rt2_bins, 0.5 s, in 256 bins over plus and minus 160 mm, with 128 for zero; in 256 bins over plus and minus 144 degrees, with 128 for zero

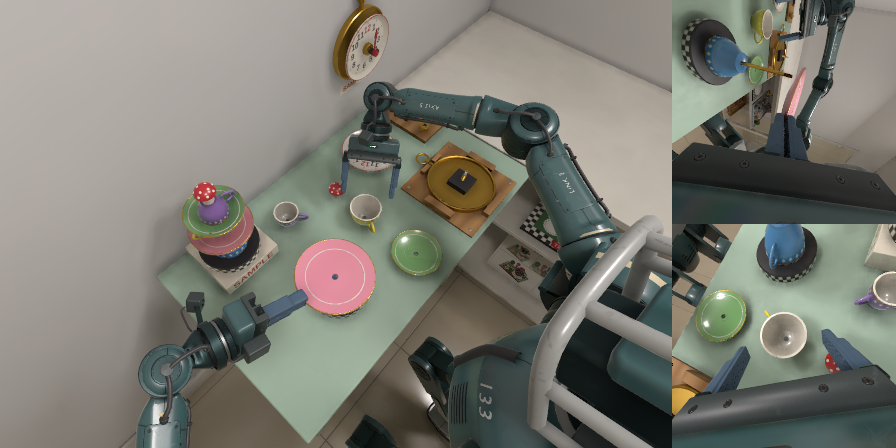R 524 -208 885, -34 49 -80, 82 57 0, 101. L 406 119 1028, -19 -94 -29, -6 -28 96, 3. Base. Camera 229 232 1608, 34 -38 -86, -73 -68 1

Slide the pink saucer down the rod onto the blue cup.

0 128 128 128 128 128 128 21 143 93 128 127 128 135 254 128 128 128
